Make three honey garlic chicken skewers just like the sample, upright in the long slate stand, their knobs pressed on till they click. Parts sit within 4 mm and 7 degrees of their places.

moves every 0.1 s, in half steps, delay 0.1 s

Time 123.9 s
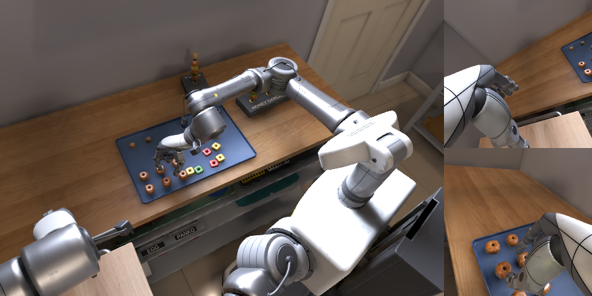C554 R469722391489594468406501535021t514525634i517577635m507547580r489543572e560679461 L438658306500600500569500427104t509510633i525388635m506387635r489387631e484657224

hold
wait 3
R503498503
hold
hold
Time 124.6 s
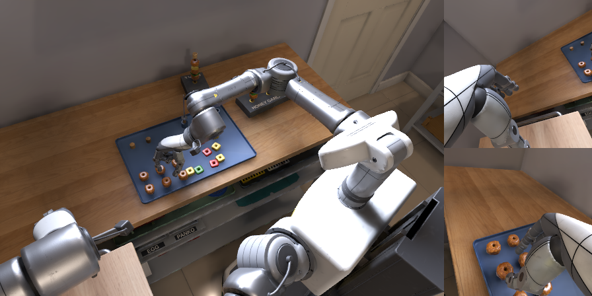C554 R469722391489594468406501535021t514525634i517577635m507547580r489543572e560679461 L438658306500600500569500428104t509510633i525388635m506387635r489387631e484657224

hold
R502514493501498501500
R499532487
R499540484501498501500
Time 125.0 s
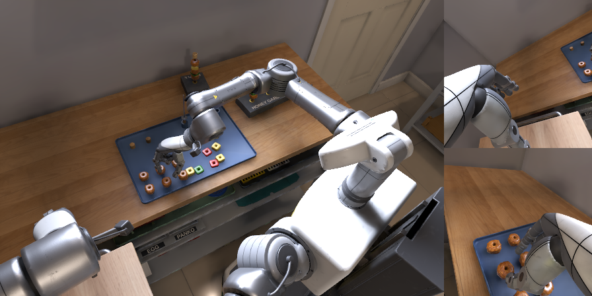C554 R469726390489594468406500534021t514525634i517577635m507547580r489543572e560681460 L439658306500600500569500428104t509510633i525388635m506387635r489387631e484657224

R499538487
R499526490
R500514494
R503506497
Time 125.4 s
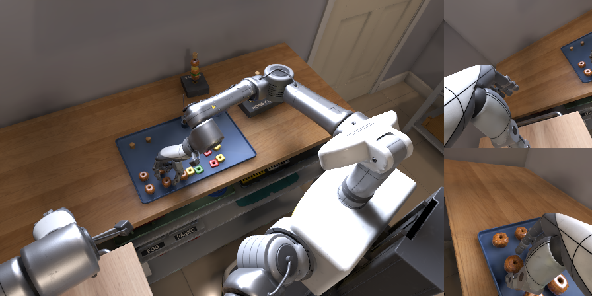C554 R468732388488594468406500533021t514525634i517577635m507547580r489543572e559685459 L438658306500600500569500428104t509510633i525388635m506387635r489387631e484657224

hold
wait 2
Rt501503500i500497500
Rt501505500i500496500
Ri500496500
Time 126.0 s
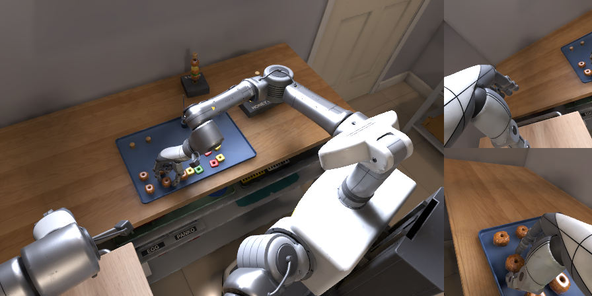C554 R468733388488594468406500533019t515526634i517576635m507547580r489543572e559685459 L438658306500600500569500427104t509510633i525388635m506387635r489387631e484657224

Rt500499500i500499500
Rt500503499i500496499m500500499r500500499
Rt500505499i500495499m500500496r500500497
R503486500t500506499
R503466500t500505499m500500497r500500497
R508448506t500505499i501495499m500500497r500500497
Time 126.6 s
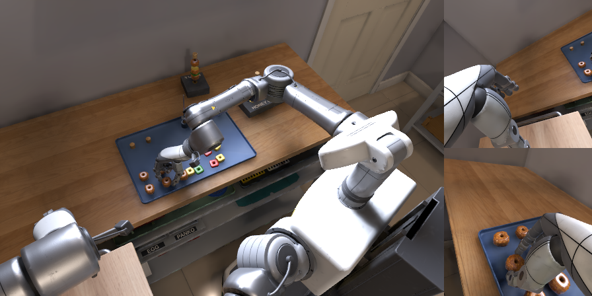C554 R468732388488594468406500533016t515528634i516574635m507548577r489543569e559685459 L438658306500600500569500427104t509510633i525388635m506387635r489387631e484657224

R520438517500502500500t500505499m500500497r500500497
R538436530500504500500t500505499m500500497r500501497e531470526
R556444547500508500500
R569450559499510499500
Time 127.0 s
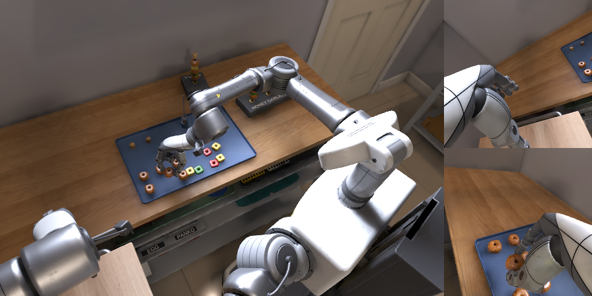C554 R472720391488594469406499535016t515528634i517574635m507548573r489544565e562678462 L438658306500600500569500427104t509510633i525388635m506387635r489387631e484657224

R576456566499510499500
R579458569500510500500
R579460569500510500500
R579460569499510499500
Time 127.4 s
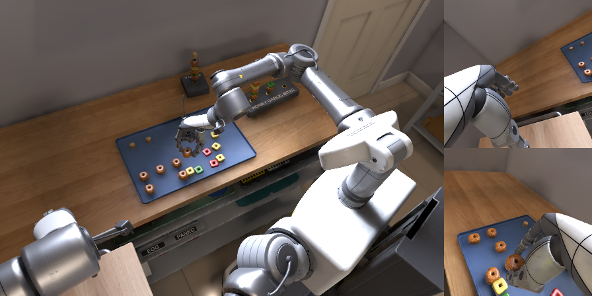C554 R487710405485594469409499542016t515528634i517574635m507548572r489544564e579672472 L439658306500600500569500427104t509510633i525388635m506387635r489387631e484657224

R579460569500510497500
R581460569501510499500
R580460568500510500500
R579460569499510499500
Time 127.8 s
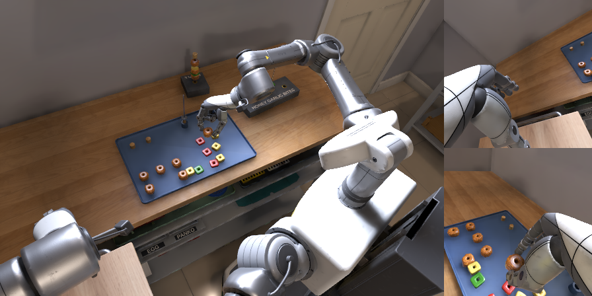C554 R503701420482594471413499549016t515528634i517574635m507548572r489544564e601666478 L438658306500600500569500427104t509510633i525388635m506387635r489387631e484657224

R580460571500510497500
R578462572500510497500
R578464572499510499500
R578468575500512500500
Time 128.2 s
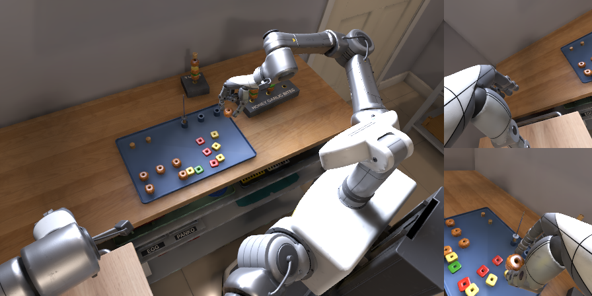C554 R519693436480594472417499556016t515528634i517574635m507548572r489544564e624661479 L438658306500600500569500427104t509510633i525388635m506387635r489387631e484657224

R577470576500512500500
R574474579500510500500
R572480583500510500500
R571484584499512499500
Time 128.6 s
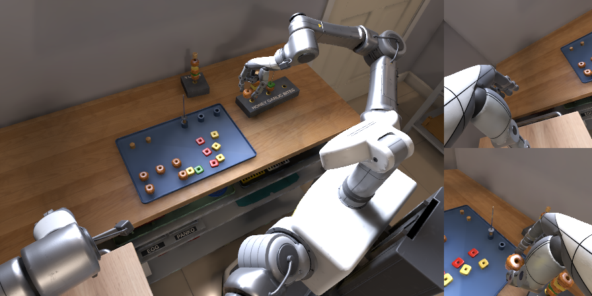C554 R535687452478594474422499563016t515528634i517574635m507548572r489544564e648658474 L439658306500600500569500427104t509510633i525388635m506387635r489387631e484657224

R568486587499512499500
R566492588501512499500
R563496588501512499500
R561500588500512500500
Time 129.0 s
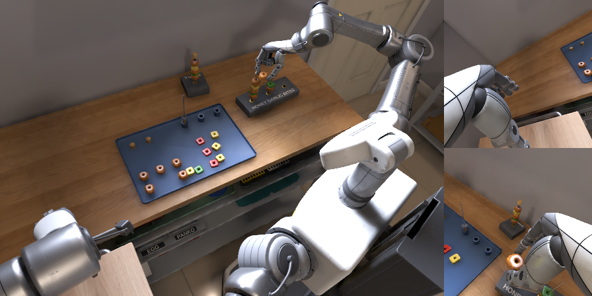C554 R551684474476594476429500570016t515528634i517574635m507548572r489544564e668654464 L439658306500600500569500427104t509510633i525388635m506387635r489387631e484657224

R555504588500510500500
R547506576503510500500e522486480
R537506559503508500500
R525504540
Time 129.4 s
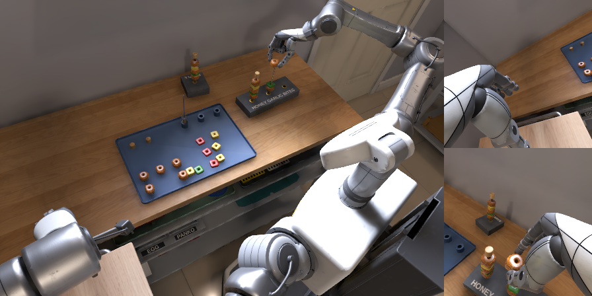C554 R561685490474594477433500575016t515528634i517574635m507548572r489544564e673653460 L439658306500600500569500427104t509510633i525388635m506387635r489387631e484657224

R516502523500504500500
R508500512
hold
hold
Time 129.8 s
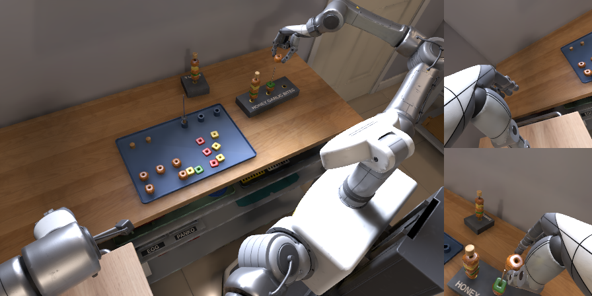C554 R564686497473594478436500576016t515528634i517574635m507548572r489544564e675652459 L439658306500600500569500428104t509510633i525388635m506387635r489387631e484657224

hold
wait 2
R500500497
hold
hold
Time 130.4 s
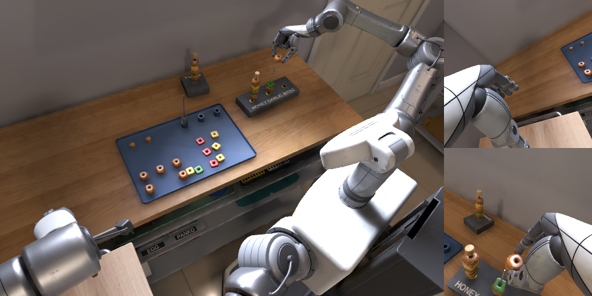C554 R564686496474594478436500576016t515528634i517574635m507548572r489544564e675652459 L439658306500600500569500427104t509510633i525388635m506387635r489387631e484657224

hold
R495506486
R490512477
R491516484t499505499m500500499r500501499
R497516494
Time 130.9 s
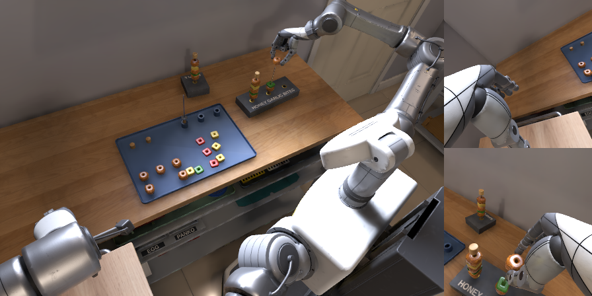C554 R563687494474594478436500576016t515528634i517574635m507548572r489544564e675652459 L439658306500600500569500428104t509510633i525388635m506387635r489387631e484657224

R501520499
R501526499
R501534499
R501542499
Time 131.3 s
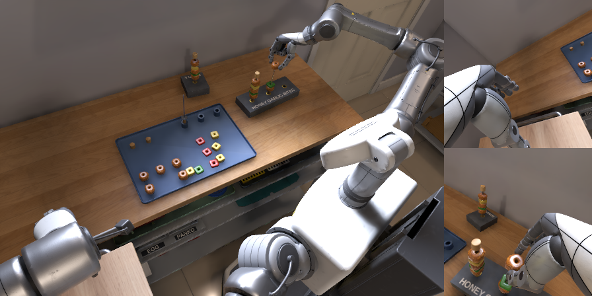C554 R562692493474594478436500576016t515528634i517574635m507548571r489545564e675653460 L439658306500600500569500427104t509510633i525388635m506387635r489387631e484657224

R501552499t499505499
R501560499t499505499
R501556499t499505499
R501546499t499505499
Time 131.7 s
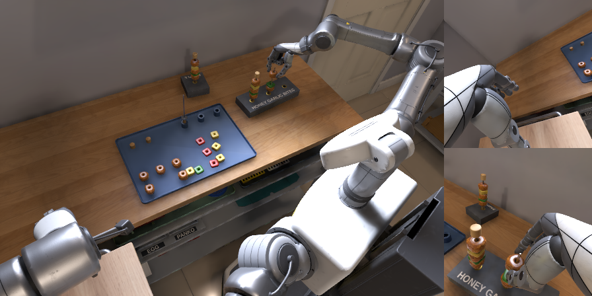C554 R562703493474594478436500576016t515528634i517574635m507548571r489545564e675655460 L439658306500600500569500427104t509510633i525388635m506387635r489387631e484657224

R501528499t499505499
R501516499t499505499
Rt499505499
Rt499505499
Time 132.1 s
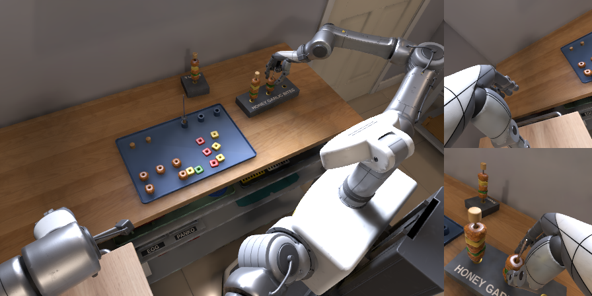C554 R562711493474594478436500576016t515528634i517574635m507548571r489545564e675657461 L439658306500600500569500427104t509510633i525388635m506387635r489387631e484657224

Rt499505499
Rt499505499
Rt499504499i500496499
R503500500t500501500i500499500
Rt500499500i500501500
R501500499
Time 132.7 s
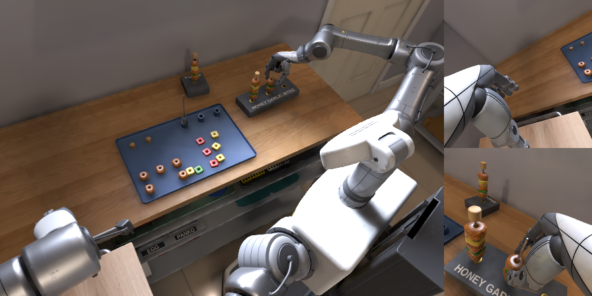C554 R562711493474594478436500576016t515528634i516574635m507548571r489545564e675658461 L439658306500600500569500427104t509510633i525388635m506387635r489387631e484657224

R501500499i500501500
hold
R501494499
R501474499
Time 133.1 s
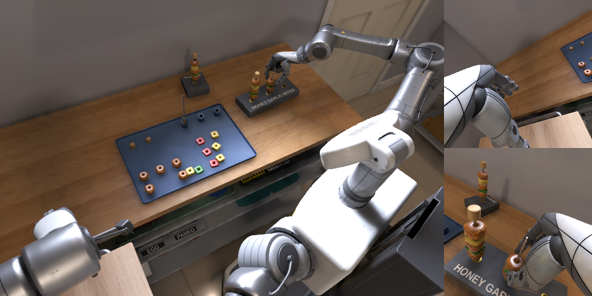C554 R562711494474594478436500576018t515527634i516576635m507548571r489545564e675658461 L439658306500600500569500427104t509510633i525388635m506387635r489387631e484657224

R501450499
R501422499
R499404493
R482406474t500499500m500500501r500500501
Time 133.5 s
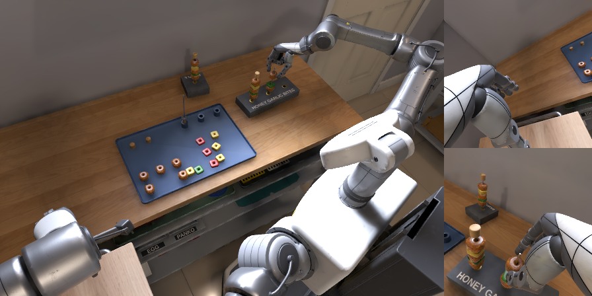C554 R562699493473594478436499577018t515527634i516576635m507548571r489545564e675655460 L439658306500600500569500427104t509510633i525388635m506387635r489387631e484657224

R461422451500498500500m500499505r500499504
R444450432m500500506r500499505e453502532
R433478417500496500500t500499500m499500506r500499505e444506537
R431496411m499500502r500499504
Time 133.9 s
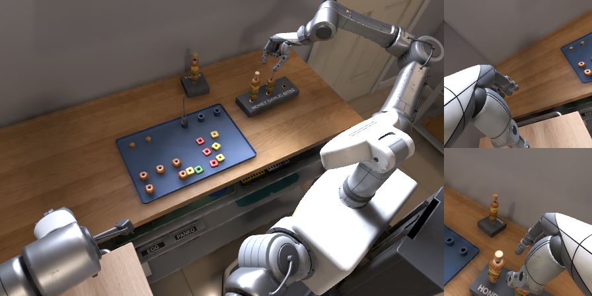C554 R553685482474594478435499576019t515526634i517576635m507547577r489544568e669654463 L439658306500600500569500428104t509510633i525388635m506387635r489387631e484657224

R432508410499496499500m500500502
R434516412m500500502
R432524413500496500500
R434528414
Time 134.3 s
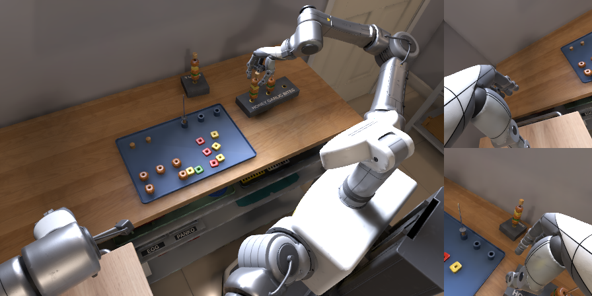C554 R538688463475594477433500574019t515526634i517576635m507547580r489543571e654657472 L439658306500600500569500428104t509510633i525388635m506387635r489387631e484657224

R435534416499496501500
R436538417
R438544419500498500500e393516519
R439544420501498501500
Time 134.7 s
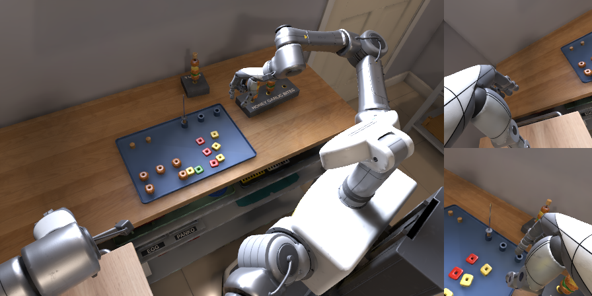C554 R523696445475594476432500573019t515526634i517576635m507547580r489543571e632661479 L439658306500600500569500428104t509510633i525388635m506387635r489387631e484657224

R440546419501496501500
R439548420
R440548422500498500500
R440548422500498500500
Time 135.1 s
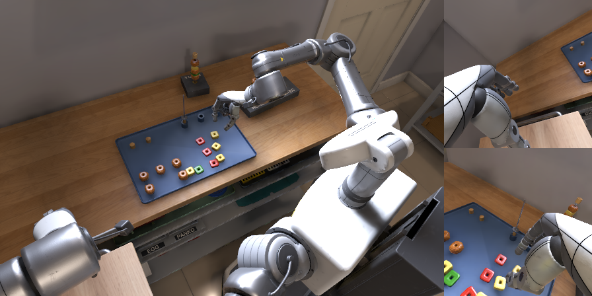C554 R510706427476594476430500572019t515526634i517576635m507547580r489543571e608666480 L438658306500600500569500428104t509510633i525388635m506387635r489387631e484657224

R440546422499496501500
R442546423
R447544429
R458536441501498501500
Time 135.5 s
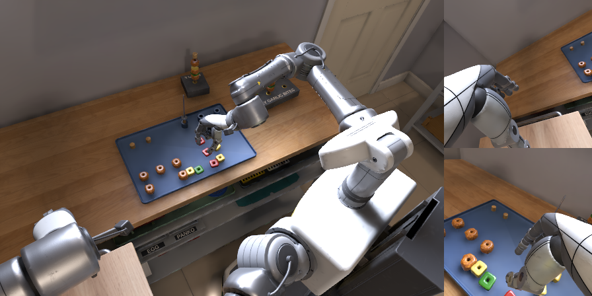C554 R495718409477594475429501570019t515526634i517576635m507547580r489543571e579674472 L438658306500600500569500428104t509510633i525388635m506387635r489387631e484657224

R468526456
R480514472
R491506484
hold
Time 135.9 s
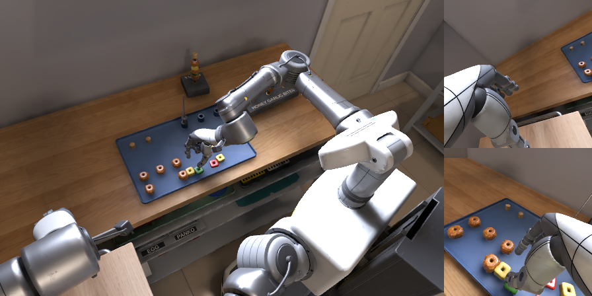C554 R490722402476594476428500570019t515526634i517576635m507547580r489543571e571677468 L438658306500600500569500428104t509510633i525388635m506387635r489387631e484657224

R501500499
hold
hold
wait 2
R504498502
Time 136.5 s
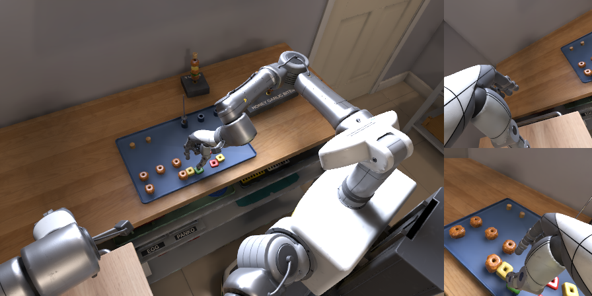C554 R489723401476594476428500570019t515526634i517576635m507547580r489543571e570677467 L438658306500600500569500427104t509510633i525388635m506387635r489387631e484657224

hold
R504498502
hold
hold
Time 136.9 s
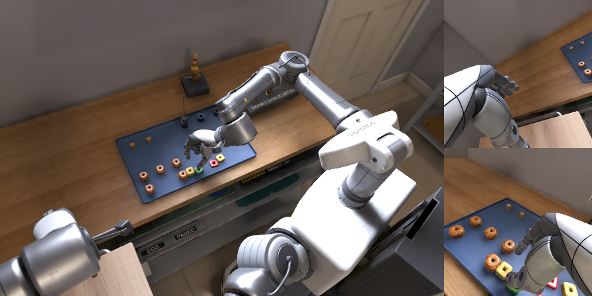C554 R490723402476594476428500570019t515526634i517576635m507547580r489543571e570677467 L438658306500600500569500427104t509510633i525388635m506387635r489387631e484657224

hold
R496516496
R492534491
R491542490
R492540491
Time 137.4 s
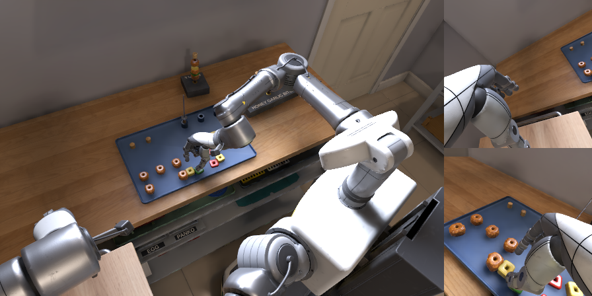C554 R488726401476594476428500569019t515526634i517576635m507547580r489543571e569679467 L439658306500600500569500428104t509510633i525388635m506387635r489387631e484657224

R496528493
R499514496499500501500
R500506497
hold
